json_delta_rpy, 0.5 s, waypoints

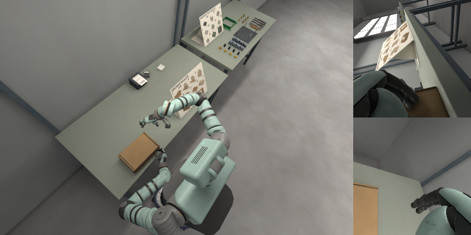R 446 -79 1123, 2 -2 -100, 73 68 0, 79, tips 12 -7 104, 18 85 105, 4 85 105. L 358 -53 825, 86 -3 -51, -11 96 -25, 24, tips 12 -21 105, 17 -58 105, 3 -57 105. Base. Camera 126 236 2045, 22 -44 -87, -78 -62 11

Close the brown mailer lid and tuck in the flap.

{"right": {"position": {"x": -0.2, "y": 0.0, "z": -0.3}, "thumb": {"thumb_x": 0.1, "thumb_y": -0.3, "thumb_z": 0.0}, "index": {"index_x": 0.3, "index_y": -0.1, "index_z": 0.0}, "middle": {"middle_x": 0.0, "middle_y": 0.1, "middle_z": 0.0}}, "left": {"position": {"x": 1.0, "y": -0.6, "z": 0.1}, "rotation": {"roll": 0.1, "pitch": 0.1, "yaw": 0.0}, "grip": 0.30, "thumb": {"thumb_x": 0.1, "thumb_y": 0.1, "thumb_z": 0.0}, "index": {"index_x": -0.1, "index_y": -0.1, "index_z": 0.7}, "middle": {"middle_x": 0.2, "middle_y": -0.4, "middle_z": 0.6}}, "base": {"forward": 0.0, "left": 0.3, "turn_left": 0.0}}
